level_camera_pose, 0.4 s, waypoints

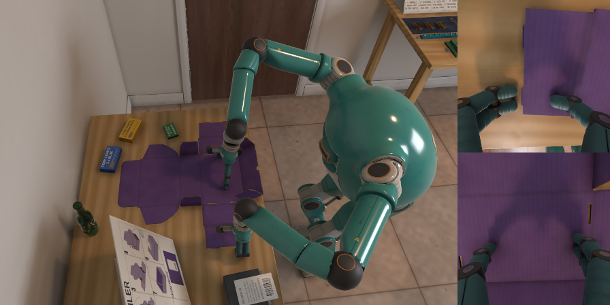R 12 1154 817, -16 99 -1, -11 -1 99, 125, tips 0 -71 146, 12 70 146, -12 72 146. L 69 1171 539, -4 100 5, -10 -6 99, 45, tips 0 32 129, 12 -31 131, -12 -30 130. Base. Camera 1172, 2 79 62, 100 -3 0
R503788454484599499489499599125t500500500i500500500m500500500 L517793385496600505490494599045t500500500i500500500m500500500 B500500500

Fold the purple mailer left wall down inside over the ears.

R503792454484599498490500600111t500501499m500492502 L517792389496599515490485598045i500501500m500500501
